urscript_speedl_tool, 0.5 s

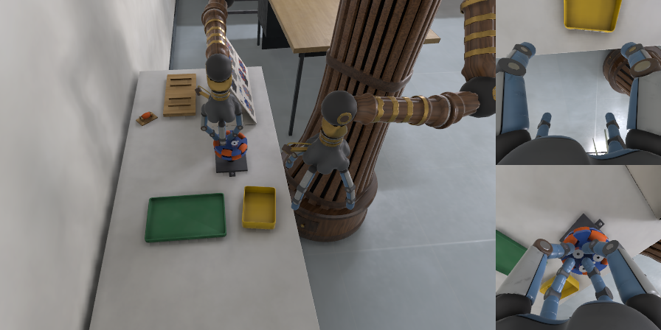R -75 858 900, 1 100 0, 100 -1 6, 27, tips 0 -23 179, 23 0 179, 0 24 179, -24 0 179. L 223 793 637, 0 100 0, -72 0 69, 195, tips 0 110 179, 110 0 179, 0 -110 179, -110 0 179. Base. Camera 991, 1 75 66, 100 -2 0

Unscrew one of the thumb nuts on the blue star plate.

speedl(in_tool([0.000, 0.000, 0.001, 0.01, 0.00, 2.04]), a=5) # right
rq_move(219) # right
set_thumb([0.000, 0.000, 0.000]) # right
set_index([0.000, 0.000, 0.000]) # right
set_middle([0.000, 0.000, 0.000]) # right
set_ring([0.002, 0.000, -0.003]) # right
speedl(in_tool([0.000, 0.000, 0.000, 0.00, 0.00, 0.00]), a=5) # left
rq_move(0) # left
set_thumb([0.000, 0.000, 0.000]) # left
set_index([0.000, 0.000, 0.000]) # left
set_middle([0.000, 0.000, 0.000]) # left
set_ring([0.000, 0.000, 0.000]) # left
set_base([0.000, 0.000, 0.000])
